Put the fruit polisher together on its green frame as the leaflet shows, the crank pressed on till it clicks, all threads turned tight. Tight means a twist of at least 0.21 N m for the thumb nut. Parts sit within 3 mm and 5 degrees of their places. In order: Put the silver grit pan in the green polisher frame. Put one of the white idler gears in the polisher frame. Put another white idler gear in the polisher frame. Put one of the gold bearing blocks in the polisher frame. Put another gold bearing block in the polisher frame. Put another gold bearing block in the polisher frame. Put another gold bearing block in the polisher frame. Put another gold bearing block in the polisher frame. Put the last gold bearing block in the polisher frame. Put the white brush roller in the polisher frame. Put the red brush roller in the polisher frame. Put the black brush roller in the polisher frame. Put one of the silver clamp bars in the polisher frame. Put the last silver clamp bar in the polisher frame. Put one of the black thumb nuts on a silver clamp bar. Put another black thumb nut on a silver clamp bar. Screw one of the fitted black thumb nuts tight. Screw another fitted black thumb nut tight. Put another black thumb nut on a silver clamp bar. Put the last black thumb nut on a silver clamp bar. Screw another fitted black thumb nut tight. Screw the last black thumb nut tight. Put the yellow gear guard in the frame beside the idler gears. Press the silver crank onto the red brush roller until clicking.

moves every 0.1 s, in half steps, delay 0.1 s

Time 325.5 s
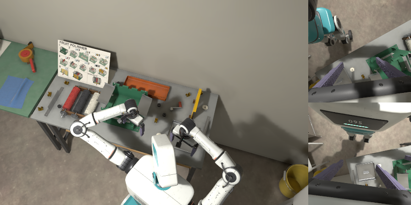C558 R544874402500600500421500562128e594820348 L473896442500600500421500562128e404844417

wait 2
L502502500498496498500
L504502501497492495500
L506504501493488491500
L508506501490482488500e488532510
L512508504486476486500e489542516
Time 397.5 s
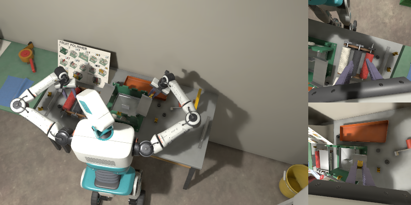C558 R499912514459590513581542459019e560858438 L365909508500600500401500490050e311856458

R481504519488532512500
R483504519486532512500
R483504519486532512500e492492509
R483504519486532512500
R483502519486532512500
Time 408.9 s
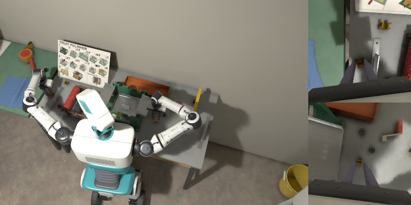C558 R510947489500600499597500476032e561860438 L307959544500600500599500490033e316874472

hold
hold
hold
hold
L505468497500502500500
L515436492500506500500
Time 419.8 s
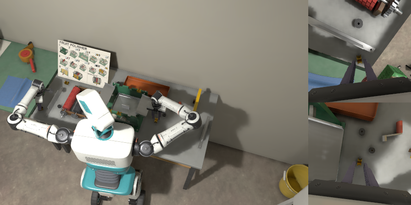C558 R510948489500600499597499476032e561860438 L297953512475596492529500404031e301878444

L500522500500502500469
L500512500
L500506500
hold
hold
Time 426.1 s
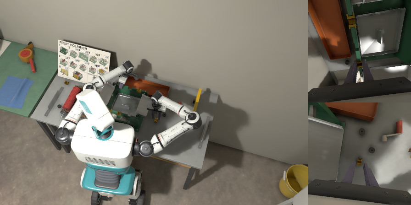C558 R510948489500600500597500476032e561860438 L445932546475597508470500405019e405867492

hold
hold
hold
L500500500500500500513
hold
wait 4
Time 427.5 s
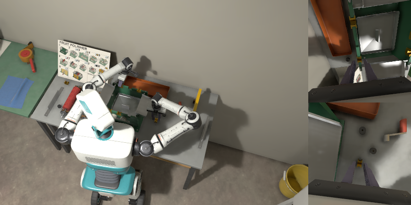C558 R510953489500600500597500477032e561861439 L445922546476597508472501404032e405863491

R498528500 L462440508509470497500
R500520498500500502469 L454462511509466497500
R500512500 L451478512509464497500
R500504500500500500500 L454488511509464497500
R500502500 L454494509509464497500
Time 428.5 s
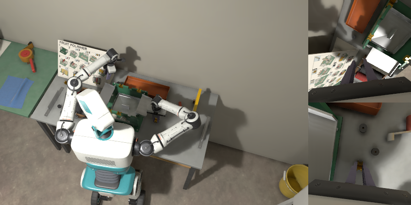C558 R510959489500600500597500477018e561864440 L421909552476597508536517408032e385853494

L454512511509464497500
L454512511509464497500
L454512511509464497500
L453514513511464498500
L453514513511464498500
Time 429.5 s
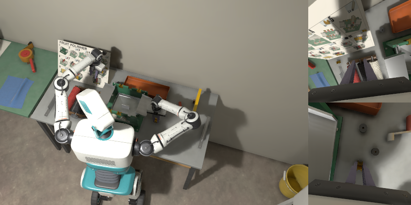C558 R510959489500600500597500477018e561864440 L394916558476597508588525460032e363855494

L454514511511464498500
L454514511509464497500
L454514511509464497500
L454514511509464497500
L456514511509464497500
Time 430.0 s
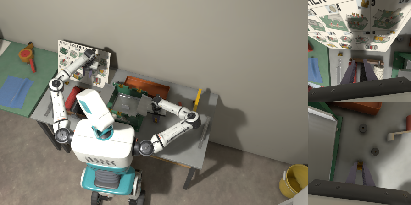C558 R510959489500600500597500477018e561864440 L381920561476597508597525495032e355857493

L454512511511464498500
L454512511511464498500e477500492
L453514513509464495500
L453514513509464495500
L454516511511464498500
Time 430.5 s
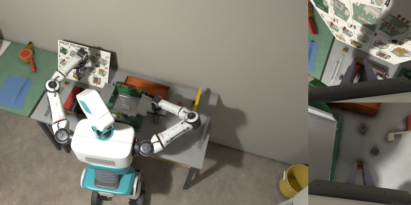C558 R510959489500600500597500477018e561864440 L368924564476597508593520531032e350859492

L454516511511464498500
L454516511509464497500
L454516511509464497500
L454518511509464497500
L454520511511464498500
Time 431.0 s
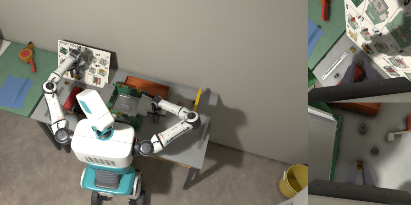C558 R510959489500600500597500477018e561864440 L357928567476597508579515559032e346861491

L454522511511464498500
L454522511509464497500
L454526511509464497500
L455532513511466498500
L456536511511468498500
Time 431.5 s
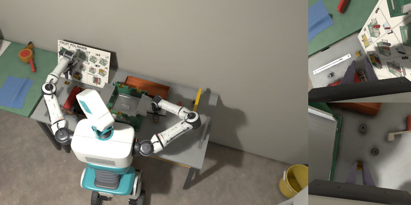C558 R510959489500600500597500477018e561864440 L344935570476597508554506584032e343866491

L462540508509470497500
L470542507507476497500
L481544507504484499500
L489536504502492500500
L496518501
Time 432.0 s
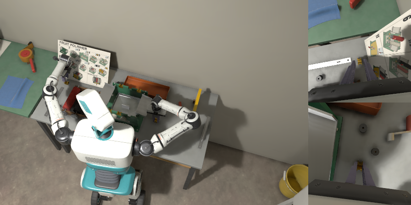C558 R510959489500600500597500477018e561864440 L336947572476597508534500594032e343873492

hold
hold
R500466500
R498432500500498500500 L500500500
R490408500500492500500e499458484
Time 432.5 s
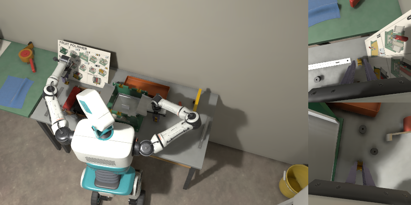C558 R510954489500600500597500477018e561864439 L335947572476597509534500594032e343873492

R482400499500484500500
R472402499498476500500
R465414500498468500500
R461432502500464500500
R458450499500464500500
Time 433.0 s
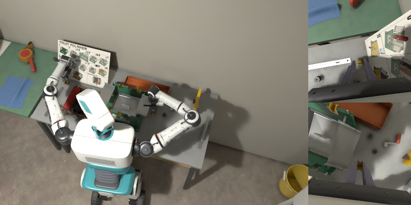C558 R503929489500600500600500499018e559853438 L335947572476597509534500594032e343873492

R458464497498464500500
R458470497498462500500
R458478497500462500500
R458482497500462500500e479484519
R458488495500462502500e477484518
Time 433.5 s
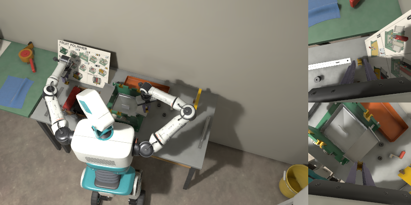C558 R492920488500600500594500534018e553848444 L335947572476597509534500594032e343873492

R458490495500464502500
R458492495500464500500
R458494495500462500500
R459496493500462500500
R459496493500464502500
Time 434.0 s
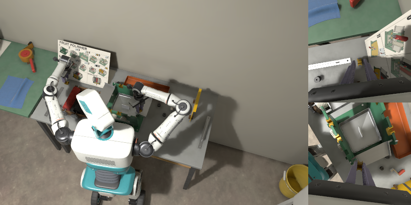C558 R479918486501600500574500567018e545845451 L335947572476597509534500594032e343873492

R459498493500464502500
R459500491500462500500
R459504491500462500500
R461506492500464502500
R467510492500468502500
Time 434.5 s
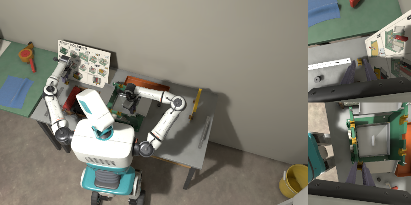C558 R469918484500600500549500587018e539845457 L335947572476597509534500594032e343873492

R471514493500474500500
R477522494500480500500e481502515
R484526497500486500500
R492518499
R498506500500498502500
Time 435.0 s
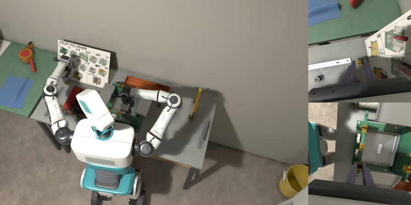C558 R462924483500600500530500595018e533847462 L335947572476597509534500594032e343873492

R500500500
hold
hold
R500504500
R500508498
R502512498502500498500
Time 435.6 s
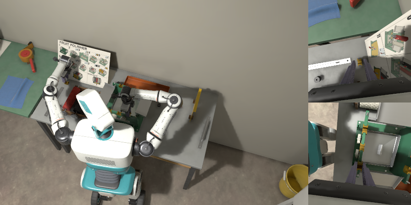C558 R462924483500600500530501595018e534847462 L335947572476597509534500594032e343873492

R502512500
R500510500
R500510500
R500512500
R500512500
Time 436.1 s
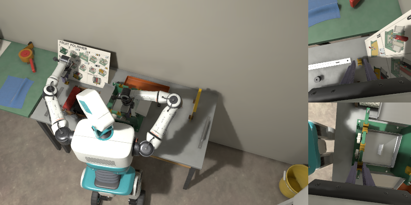C558 R463928483500600501530499595018e534849463 L335947572476597509534500594032e343873492

R500510500
R500510500
R500510500
R500510500
R500512500
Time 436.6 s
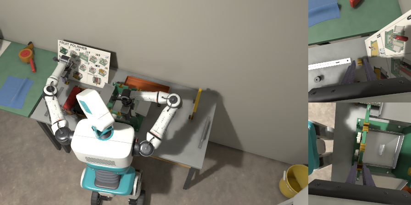C558 R463930483500600500530499595018e534850463 L335947572476597509534500594032e343873492

R500512500
R500510500
hold
hold
R500500500
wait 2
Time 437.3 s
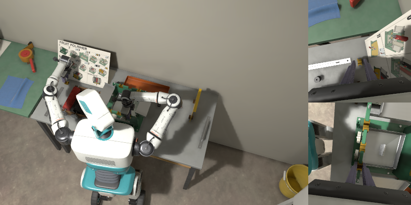C558 R463932483500600500530499595018e534851464 L335947572476597509534500594032e343873492

hold
hold
R500500500500500500513
hold
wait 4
R500486500 L500508500
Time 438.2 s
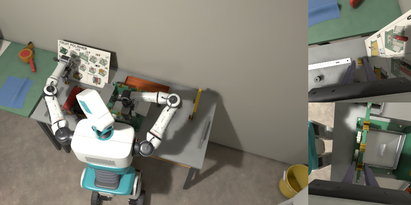C558 R463932483500600501530499595031e534851464 L335947572476597509534500594032e343873492

R500458500 L500524498
R514440502498506502497 L501536496
R540442505498514502500 L501538496
R568458505496522501500 L502534500
R592478505494530501497 L502526500
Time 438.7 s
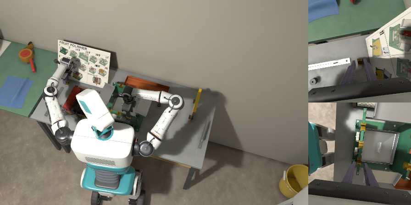C558 R466922483499600500535500594029e538848459 L335954571476597509534500594032e343876492

R605494505494534499494e567512440 L500518500502498500469
R607502503494536499500e561516437 L500510500
R605506501494536499500e557524438 L500504500500500500500
R608512499494536499500e551530439 L500502500
R608514498494536497500e544528440
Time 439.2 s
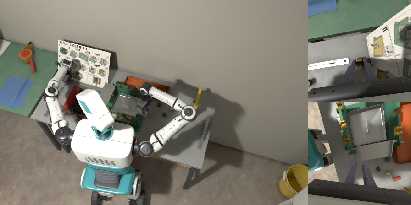C558 R494919484497600495562506578022e556852443 L336958571475597509533500594028e343878492

R607516493492536497500e538528441
R605516491492536497497
R605518491492536497500
R605518489492536497500
R606518485493536495500
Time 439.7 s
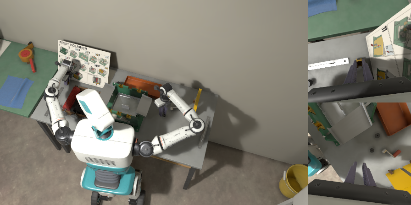C558 R523924483495599490585510552022e566861426 L336958571476597509534500594018e343878492

R604516483493536495500
R603516480493536495500
R603518478493536495500e508512465
R602518474493536495500
R602516474493536495500
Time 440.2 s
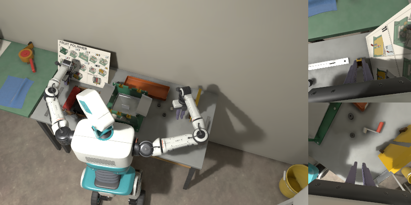C558 R554929477493598484598509515019e571868413 L336958571476597509534500594018e343878492

R600518472491536492500
R598518470491534492500
R597520467491534492500
R591520466491532492500
R580522471493528493500
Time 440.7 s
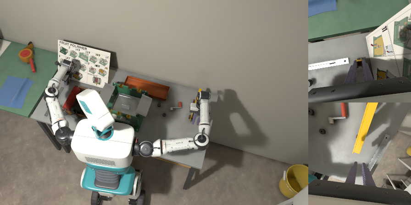C558 R579934469491597479599505484019e571871410 L336958571476597509534500594018e343878492

R565522476495524493500
R546522481497516495500
R528518488497510495500
R513508496
hold
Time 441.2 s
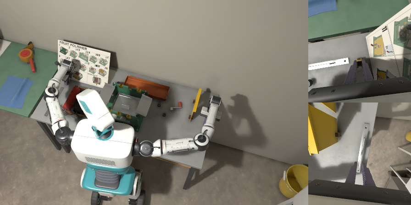C558 R594940463491597476594500465019e571873410 L336958571476597509534500594018e343878492

hold
R500500500
L500486500
L504454499498504500500
L515426496496510499500
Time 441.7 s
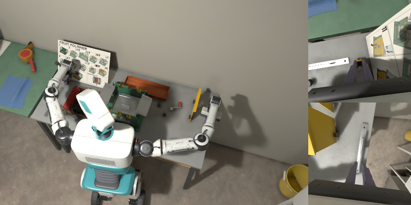C558 R595940463491597476594499465019e571873410 L336956571475597509534500594018e342876492

L532414491494520497500
L544422489492530497500
L551438488490536498500
L553452486488536498500
L555460487488536496500
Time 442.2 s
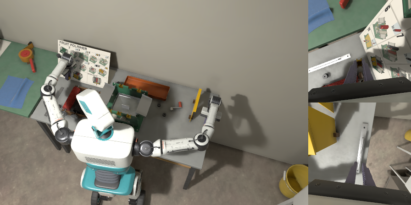C558 R595940463491597476594499465019e571873410 L346936569479598508556505583018e342867490

L555466487490536496500
L553472486490536496500
L553474486492538497500
L553476486493538495500
L553480486493536495500
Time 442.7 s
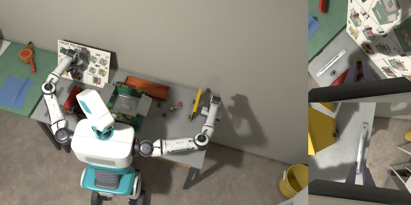C558 R595940463491597476594499465019e571873410 L359928565484599506579509560018e344863491

L555482487493536495500
L555482487492536497500
L553482486493538495500
L553484488493538495500
L553484488495536495500
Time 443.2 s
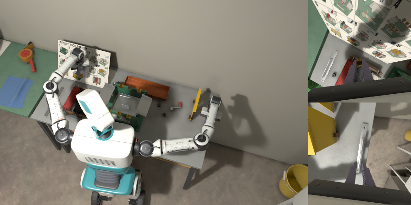C558 R595940463491597476594499465019e571873410 L374923562490599504596508528018e348861492

L555484487495536495500e518486501
L553484486497538495500
L553484486497538493500
L553484486497536493500
L555484487497536493500
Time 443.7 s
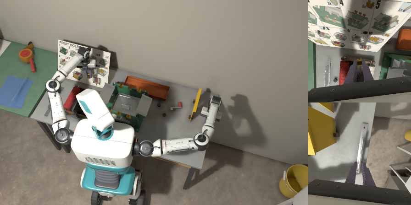C558 R595940463491597476594499465019e571873410 L390919558497600502599503489018e353859493

L555484487497538495500
L553484486497538495500
L553484486497538493500
L553484488499536494500
L553484488499536494500
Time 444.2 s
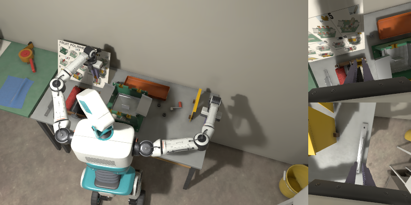C558 R595940463491597476594499465019e571873410 L404915555502600500591498458018e359858494

L555484487499538494500
L553484486501538492500
L553484486501536492500
L553484486501536492500
L555484487501538494500
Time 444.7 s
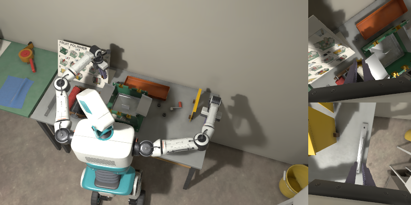C558 R595940463491597476594499465019e571873410 L418910551508600498570493429018e366857495

L555484487501538494500
L553486486501536492500
L553488488503536492500
L553488488503538492500
L555490487503538492500
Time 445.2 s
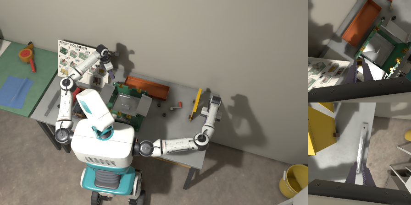C558 R595940463492597476594499465019e571873410 L433906548513599496540491409018e375856496

L555494487504536490500
L553498486506536491500
L551502486505536493500
L553508486505536493500
L553516488506536491500
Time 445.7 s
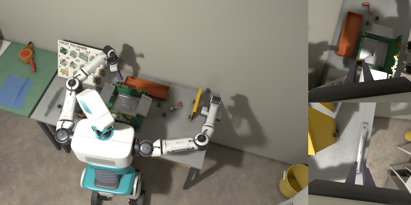C558 R595940463492597476594499465019e571873410 L448905544519598494505493400018e384857495

L553528488506536491500
L548542490505532493500
L538556492505524493500
L525560494503516494500
L511554498503510496500
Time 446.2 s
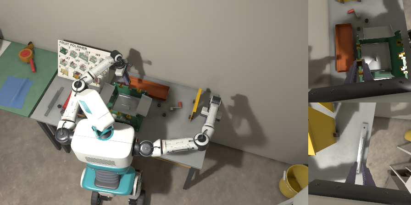C558 R595940463491597476594499465019e571873410 L461915541524597493474499403018e391863496

L504538499
L500518498500500500500
hold
hold
L500502502
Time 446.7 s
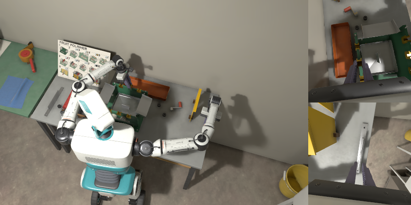C558 R595940463491597476594499465019e571873410 L463923541525597493470500405018e389868497

L500506502
L500510502
L500510500
L500510500
L500510500
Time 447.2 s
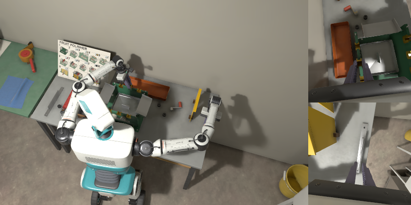C558 R595940463491597476594499465019e571873410 L463925541525597492470500405018e389869497

L500512500
L500512500
L500510500
L500510500
L500512500
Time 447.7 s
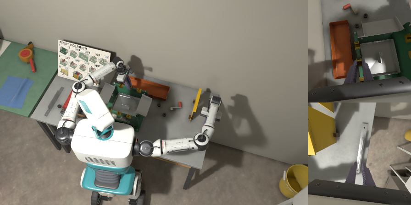C558 R595940463491597476594499465019e571873410 L463928541525597493470500405018e389870497

L500512500
L500510500498500500500
L500510500
L500510500
L500506500
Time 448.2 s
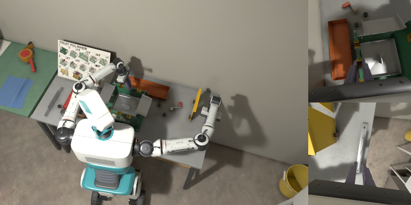C558 R595940463491597476594499465019e571873410 L463932541525597492470499405018e389872498

hold
hold
L500500500
hold
hold
hold
L500500500500500500513
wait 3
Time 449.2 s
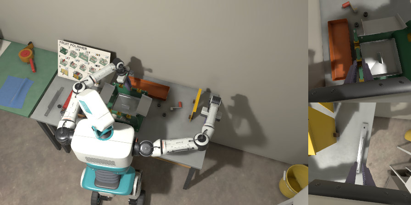C558 R595940463491597476594499465019e571873410 L463932541525597492470500405018e389872498

hold
hold
L500492500
L500468500
L494448499502504500500
L475452492504516501500
